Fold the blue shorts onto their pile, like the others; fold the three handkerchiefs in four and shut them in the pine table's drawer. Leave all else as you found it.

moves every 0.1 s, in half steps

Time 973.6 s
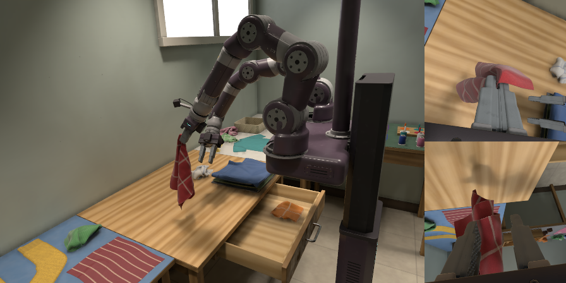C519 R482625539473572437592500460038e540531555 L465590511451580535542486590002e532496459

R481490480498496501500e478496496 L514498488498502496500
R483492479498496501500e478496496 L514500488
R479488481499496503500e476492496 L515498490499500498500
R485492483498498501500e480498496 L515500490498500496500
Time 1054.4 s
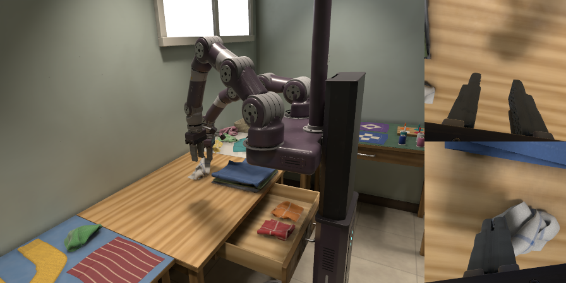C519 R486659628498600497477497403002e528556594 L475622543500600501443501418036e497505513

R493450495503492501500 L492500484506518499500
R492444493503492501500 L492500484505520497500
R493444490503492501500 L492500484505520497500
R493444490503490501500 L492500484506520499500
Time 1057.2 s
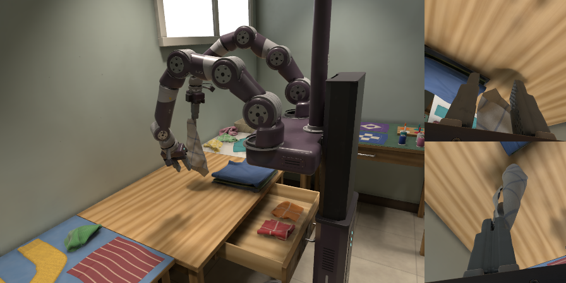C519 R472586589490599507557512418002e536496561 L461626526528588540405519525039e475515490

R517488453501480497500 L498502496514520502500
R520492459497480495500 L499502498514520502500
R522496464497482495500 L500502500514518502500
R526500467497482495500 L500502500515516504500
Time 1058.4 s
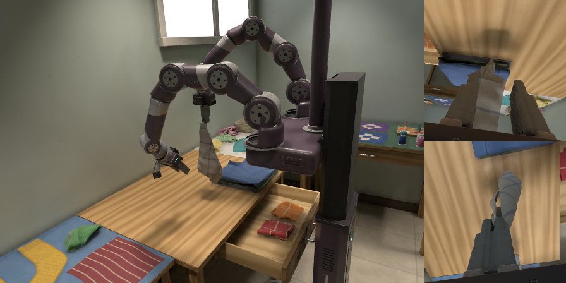C519 R486586568499600501583502445002e543489553 L460628526541574553421501561039e469525485

hold
hold
hold
hold
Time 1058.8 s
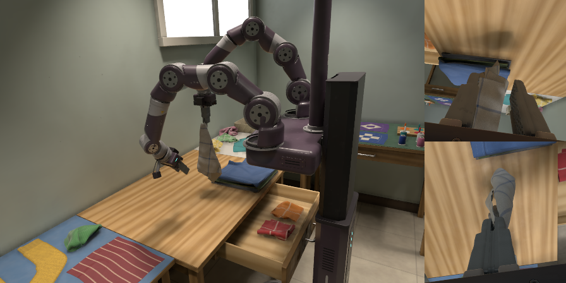C519 R487587567500600501584501445002e543489553 L460628526541574553421500561039e469525485

hold
R504498503 L503498501
hold
hold
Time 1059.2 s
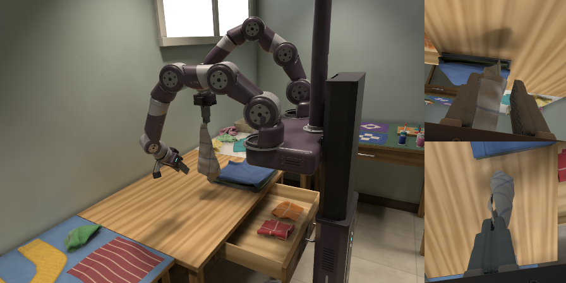C519 R487587568500600501584501445002e543489553 L460628526541574553421500561039e469525485

hold
hold
hold
hold
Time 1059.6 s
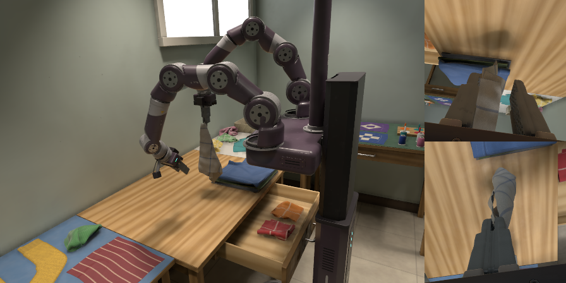C519 R487587568500600501584501445002e543489553 L460628526541574553421500561039e469525485

hold
hold
hold
hold
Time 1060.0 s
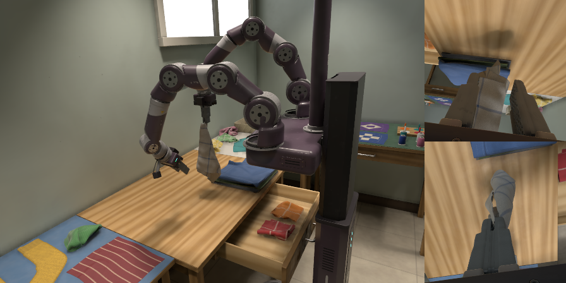C519 R487587568500600501584501445002e543489553 L460628526541574553421500561039e469525485

hold
hold
hold
hold
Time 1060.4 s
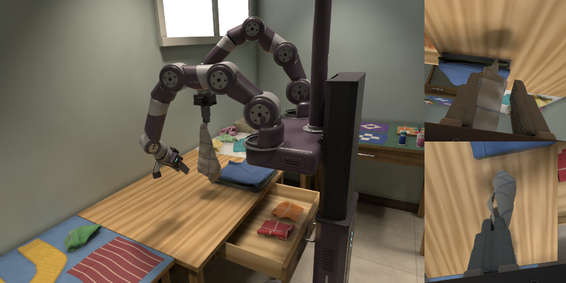C519 R487587568500600501584501445002e543489553 L460628526541574553421500561039e469525485

hold
hold
hold
hold
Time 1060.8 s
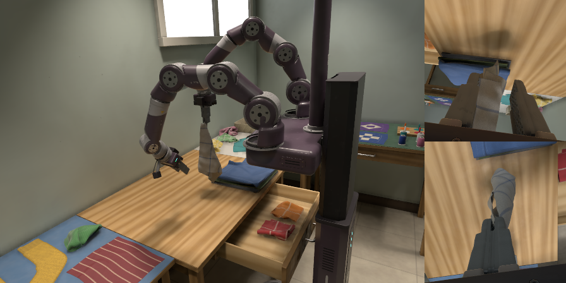C519 R487587568500600501584501445002e543489553 L460628526541574553421500561039e469525485

hold
hold
hold
hold
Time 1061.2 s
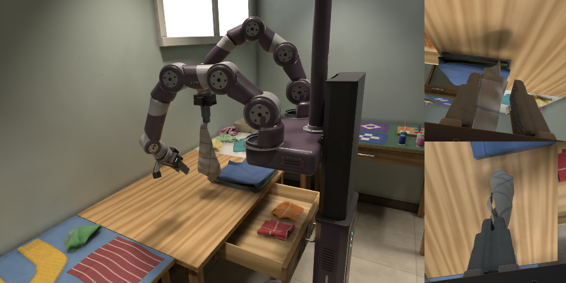C519 R487587568500600501584501445002e543489553 L460628526541574553421500561039e469525485

hold
hold
hold
hold
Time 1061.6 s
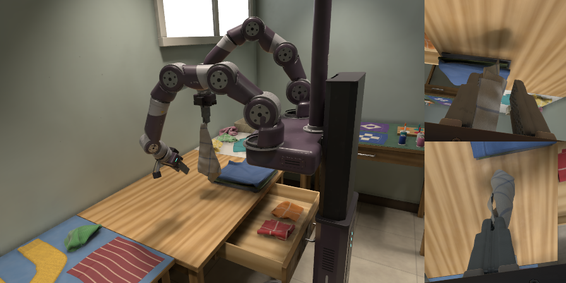C519 R487587568500600501584501445002e543489553 L460628526541574553421500561039e469525485

hold
hold
hold
hold
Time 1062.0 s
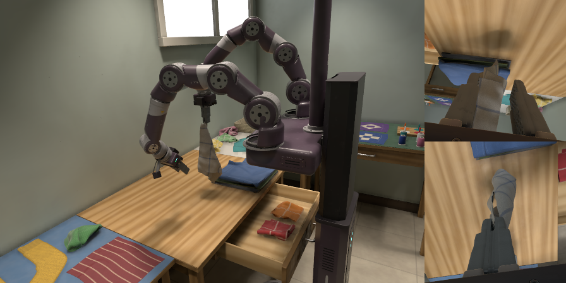C519 R487587568500600501584501445002e543489553 L460628526541574553421500561039e469525485

hold
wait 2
R503500501501494502500
R503500501504488503500
R504500503506482504500
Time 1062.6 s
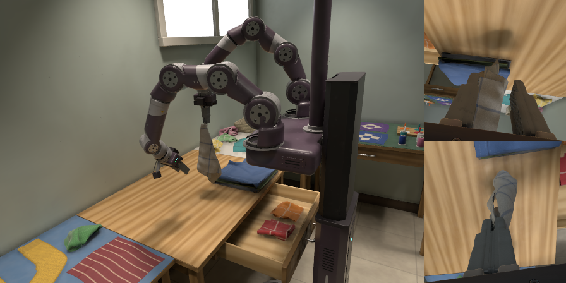C519 R487587568498600502587503451002e543489553 L460628526541574553421500561039e469525485

R502500504509478504500
R501500502509476504500
R501498502509474504500
R501500502509474504500
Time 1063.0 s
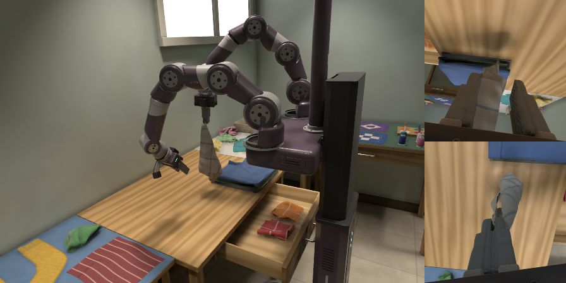C519 R487587569494599508595508468002e545488551 L460628526541574553421500561039e469525485

R501500502508476507500
R499500503508476507500
R501500502509476504500
R501500502509474504500
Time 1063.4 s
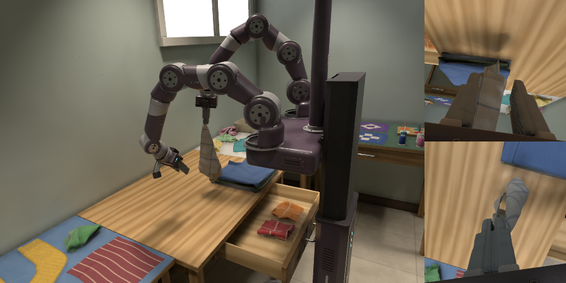C519 R486588569488598513598513487002e546487550 L460628526541574553421500561039e469525485

R501500502510474506500
R501500502510476506500
R501498502509476504500
R501498502507476505500
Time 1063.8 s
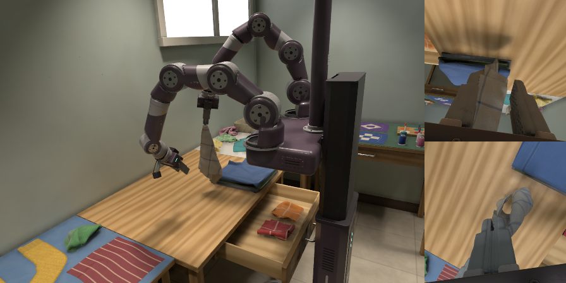C519 R486588569482597517598517507002e548487549 L460628526541574553421500561039e469525485

R501500502507476505500
R501500502509474504500
R500500500509474504500
R498500501510476506500
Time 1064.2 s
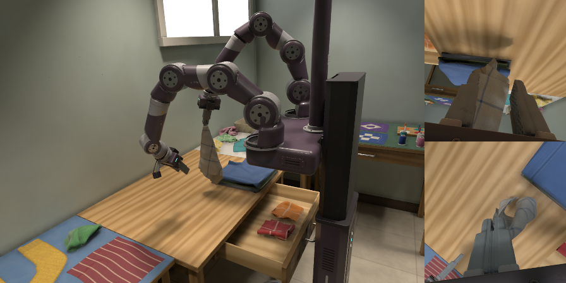C519 R485588570475595519594520527002e550486549 L460628526541574553421500561039e469525485

R500500500510476506500
R500500500509474504500
R501498502507476505500
R501498502507478505500
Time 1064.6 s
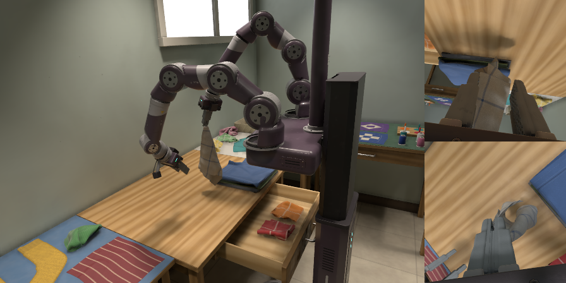C519 R484588570469593520588520543002e551485549 L460628526541574553421500561039e469525485

R500500500507480505500
R502500499504486504500
R503498501503490501500
hold
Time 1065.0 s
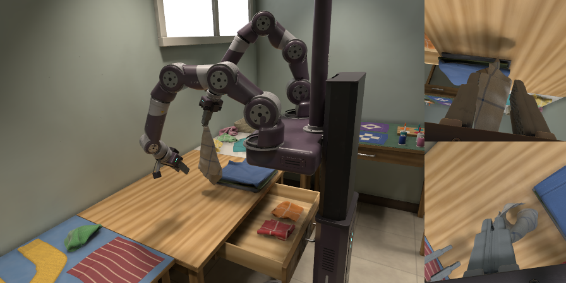C519 R484588570464591519581520555002e552485549 L460628526541574553421500561039e469525485

hold
hold
hold
hold
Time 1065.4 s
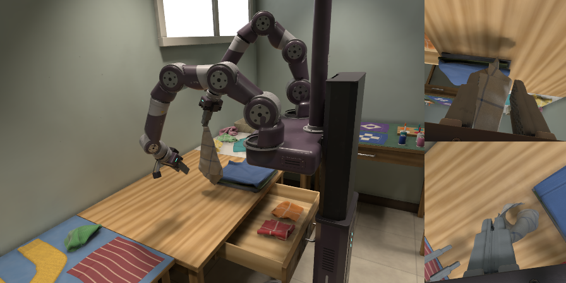C519 R484589570464591519581520555002e552485549 L460628526541574553421500561039e469525485

hold
hold
hold
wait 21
R499498498499498498500
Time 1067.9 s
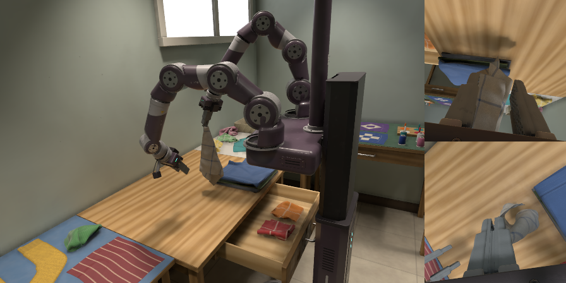C519 R484589570464591519581520555002e552485549 L460628526541574553421500561039e469525485

R496498497500494496500
R494498496498490492500
R493500495496488488500
R490498494496486488500
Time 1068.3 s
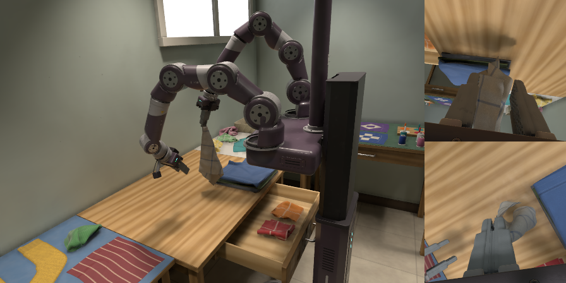C519 R482589569470594515578515561002e549485550 L460628526541574553421500561039e469525485

R489498492496486488500
R491498491496486488500
R492498493496486487500
R491498496497486486500
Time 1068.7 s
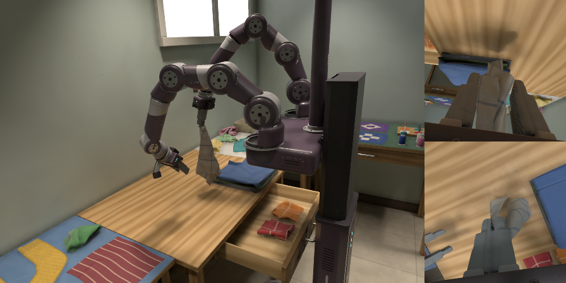C519 R480588568477597510573510567002e545487550 L460628526541574553421500561039e469525485

R488498495498486487500
R490498494496488488500
R491496496496488488500
R493496495497488490500
